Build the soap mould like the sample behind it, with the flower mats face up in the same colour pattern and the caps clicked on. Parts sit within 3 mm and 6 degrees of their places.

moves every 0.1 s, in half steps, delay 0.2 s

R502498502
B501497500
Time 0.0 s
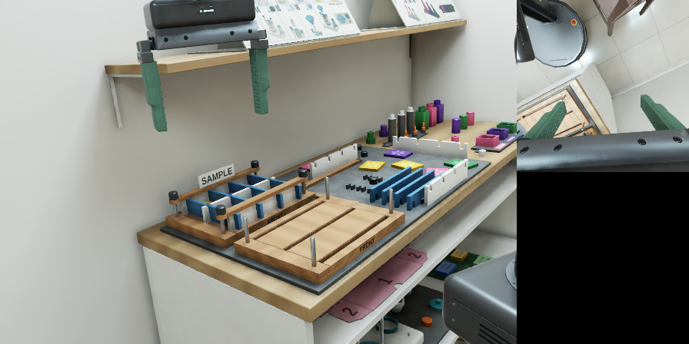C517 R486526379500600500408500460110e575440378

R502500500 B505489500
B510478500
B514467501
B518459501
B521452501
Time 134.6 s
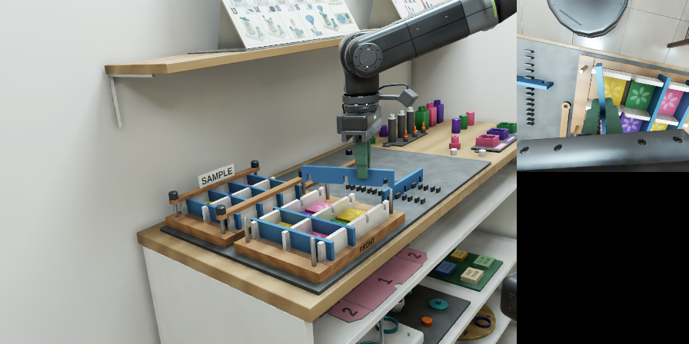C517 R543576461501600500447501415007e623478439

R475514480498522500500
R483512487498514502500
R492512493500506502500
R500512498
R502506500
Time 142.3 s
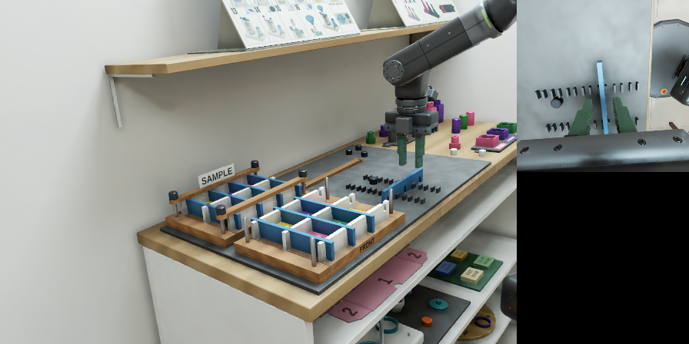C517 R584590512500600500572500430030e630478453

R500528500
R502518500
R502508498
hold
hold
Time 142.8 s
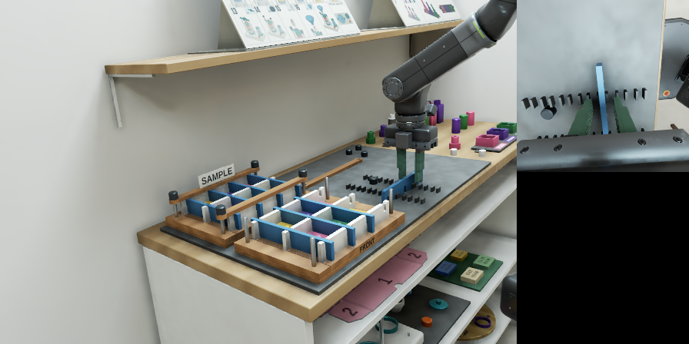C517 R584598512500600500572500430030e626479456

R502500500500500500470
hold
hold
hold
hold
hold
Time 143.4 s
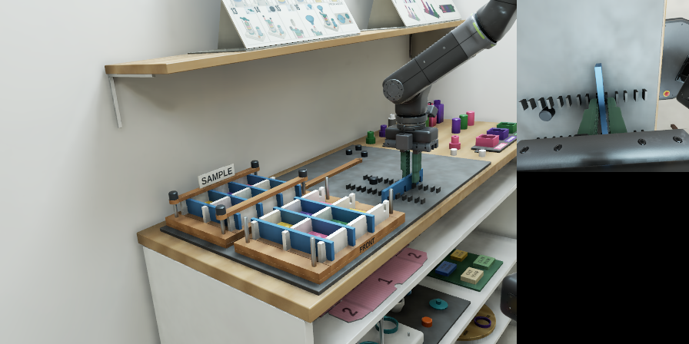C517 R584598512500600500572500430007e626479456

R500496500
R500486500
R500472498
R498462496500496500500
R494456494500492500500
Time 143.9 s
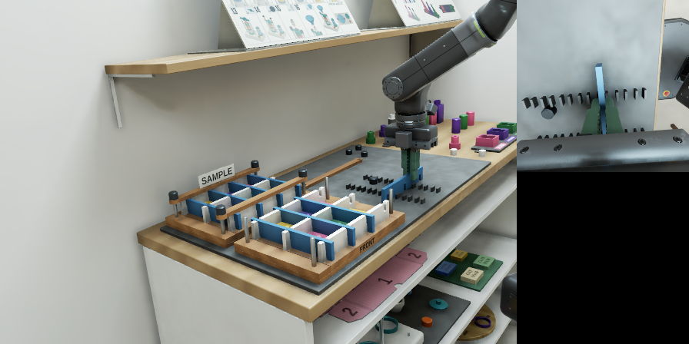C517 R584595512500600500572500430007e628478455

R483454489500484500500
R473454482500476500500
R466456477500470500500
R462458473500466500500
R460462473500464500500
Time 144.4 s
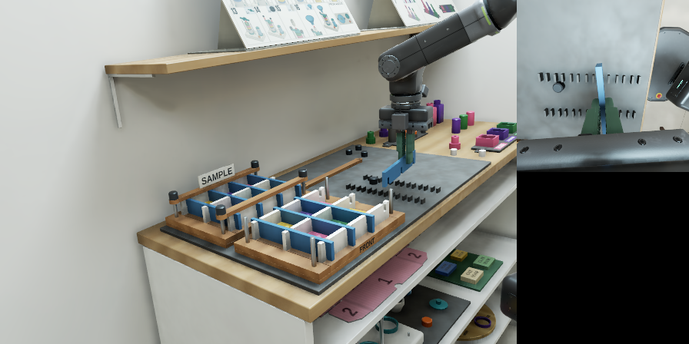C517 R578583508500600500583500445007e632477449

R460468473498462502500
R460474473498462502500
R460478473500464500500
R460484473500464500500
R460486473500464500500
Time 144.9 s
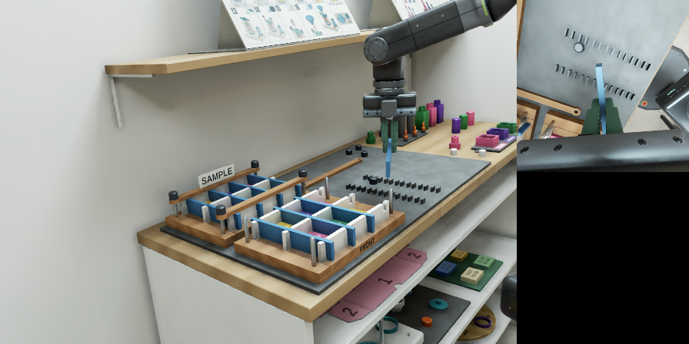C517 R567574500500600500597500478007e631477447

R460488473500464502500
R460490473500464502500
R462492473500464500500
R460494475498464500500
R460498475498464500500
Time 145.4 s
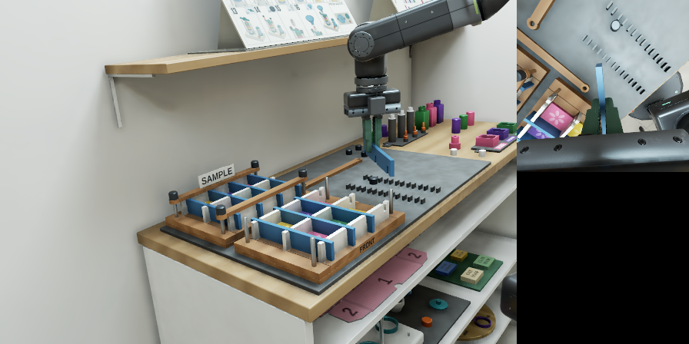C517 R555572493500600501599500513007e627477446

R462500473500464500500
R462502473500464502500
R460506473500464502500
R460510473500464500500
R462514473500464500500
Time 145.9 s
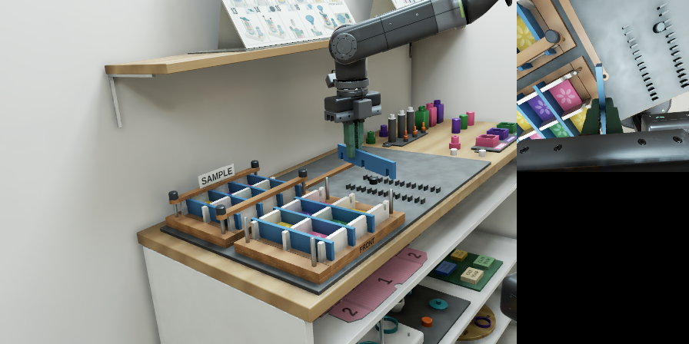C517 R544572485500600500589500546007e620479446

R466522475500468502500
R470526480500472502500
R477526484498478500500
R487526491498486500500
R494522496
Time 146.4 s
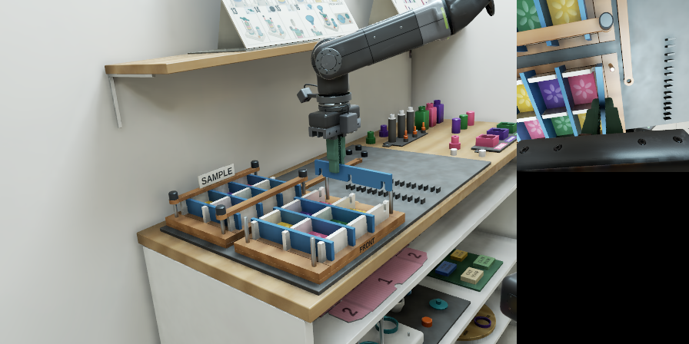C517 R534579479500600500572500570007e612482446

R500514498500498500500
R502506498
hold
hold
hold
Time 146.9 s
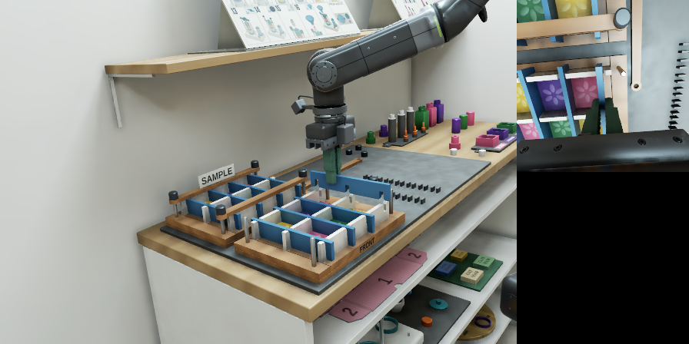C517 R533582478500600500569500572007e609483446

hold
R504498502
hold
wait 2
R500502498504500496500
R500504498508500495500
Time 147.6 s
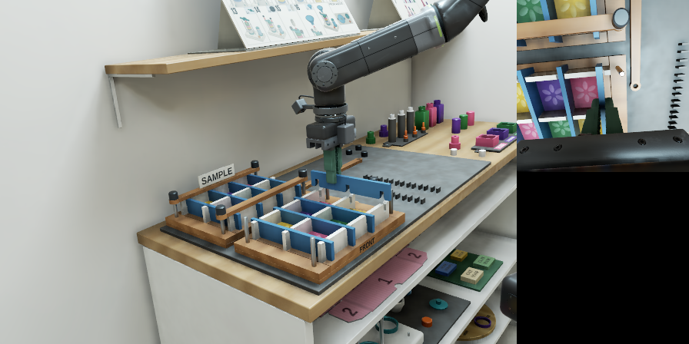C517 R534582479500600500569500572007e610483446

R500508500506500496500
R502510500502500498500
R504516500
R504520500
R504520502
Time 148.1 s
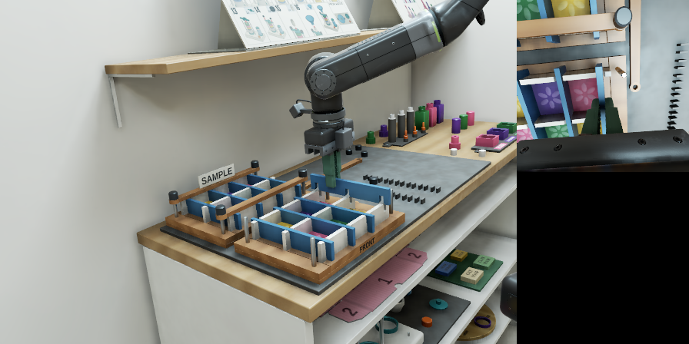C517 R533585479504600504569495572007e607483445

R502518502
R502516500
R502514500
R502512500496500504500
R502512500493500508500
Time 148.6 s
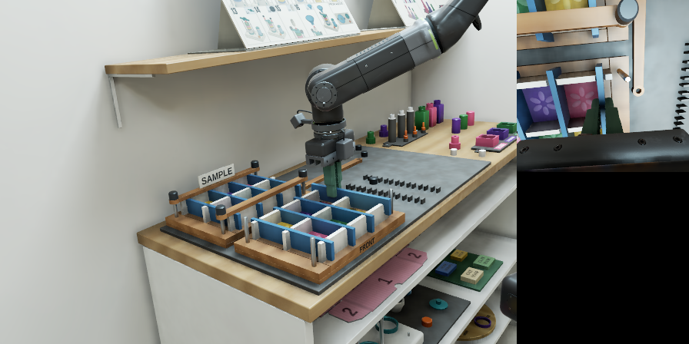C517 R533591479504600504569495572007e605485446

R502506500496500506500
R502500500
hold
hold
R502498500500500502517
hold
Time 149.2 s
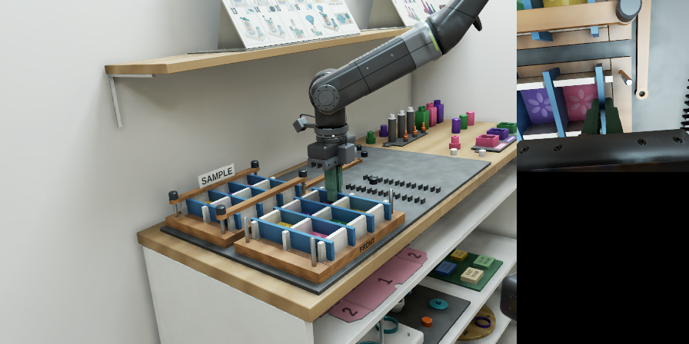C517 R534592479500600501569499572007e605484447

hold
hold
R502492500
R502482500498500500500
R502470502498502500500
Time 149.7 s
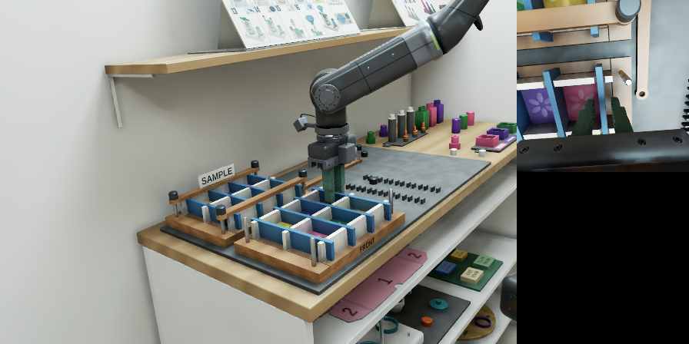C517 R534592479500600500569500572024e606484447

R505462510500506500500
R508458523500512500514
R511456539500520500500
R514464551500528500500
R517476560500532500500
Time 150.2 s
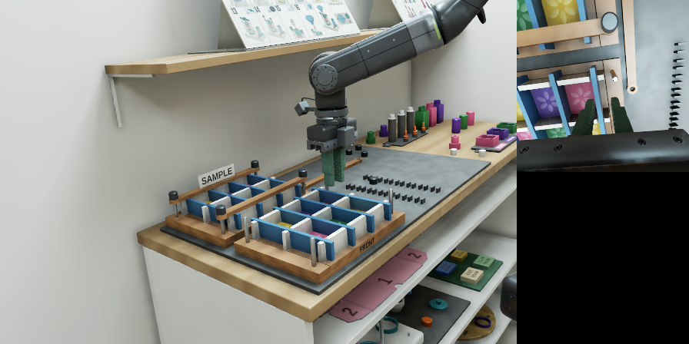C517 R535582484500600500576500565029e610483448

R519490564500534498500
R519498566500536500500
R519506564500536500500
R519510564502536500500
R517514566502536500500
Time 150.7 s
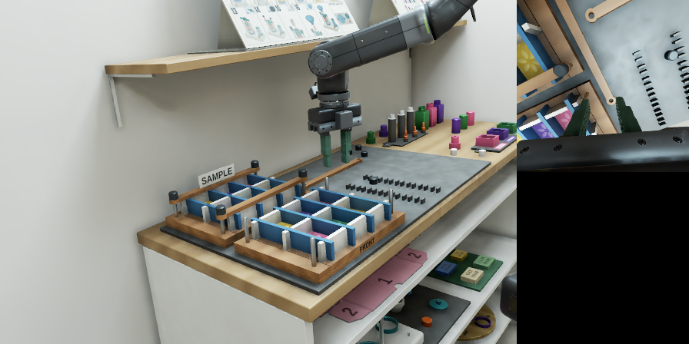C517 R539579501500600499593500537038e610484454

R519516566500534500500
R519516566500534500500
R519516566502536500500
R519518564502536500500
R519518564500536500500
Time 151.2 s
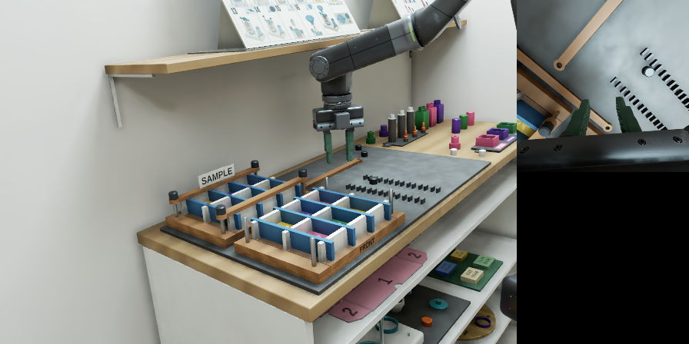C517 R544584520500600500600500503038e606487463

R519516564500536500500
R519514564500534500500
R519514564502534500500
R517514564502536500500
R517514564500536500500
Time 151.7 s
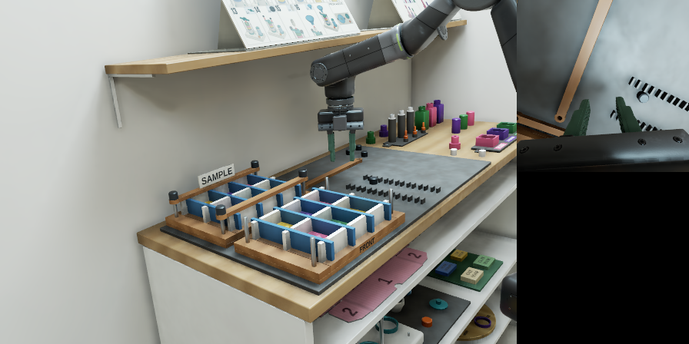C517 R549589538500600500595500469038e603492474

R519514564500534500500
R519512562500534500500
R518510556502532500500
R514508547502526500500
R511506537500520500500
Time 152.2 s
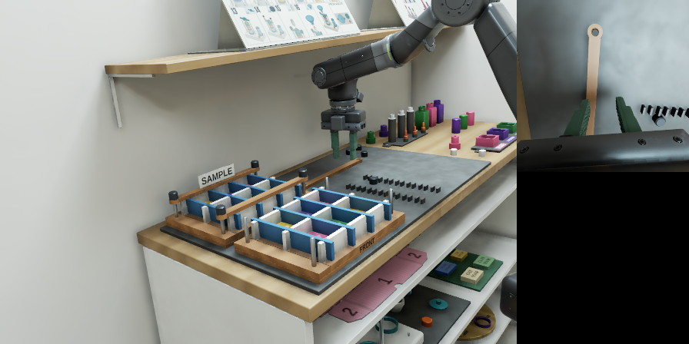C517 R553593555500600500580500440038e601498485

R508504525500514500500
R505500512502508500500
R504498506
hold
hold
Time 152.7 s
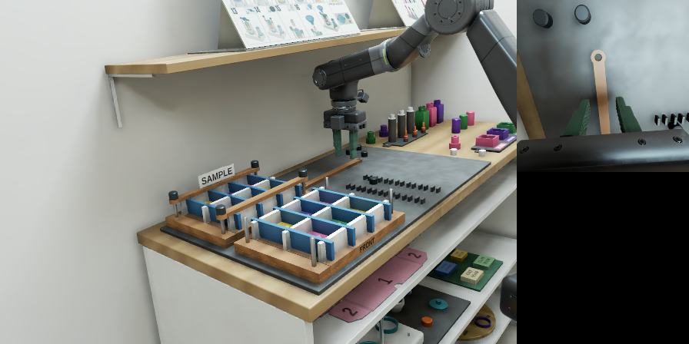C517 R555594562500600500572500431038e601501489

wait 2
R500510498
R500520498
R500526498
R500528498
R502522498
